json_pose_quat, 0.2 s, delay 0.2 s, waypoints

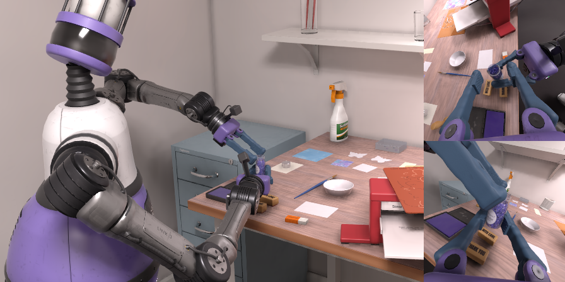R 471 294 122, 34 94 0, 94 -34 0, 18. L 456 296 173, 69 -39 -61, -50 -87 0, 49. Camera 249 -1396 769, 5 95 -31, 100 -7 -6
{"right": {"position": [0.471, 0.294, 0.122], "rotation": [0.406, -0.580, -0.405, -0.578], "gripper": 0.018}, "left": {"position": [0.456, 0.296, 0.173], "rotation": [0.113, 0.866, -0.230, 0.429], "gripper": 0.049}}

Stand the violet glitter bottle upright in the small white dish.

{"right": {"position": [0.471, 0.294, 0.123], "rotation": [0.408, -0.579, -0.405, -0.578], "gripper": 0.000}, "left": {"position": [0.468, 0.290, 0.159], "rotation": [0.114, 0.866, -0.231, 0.429]}}
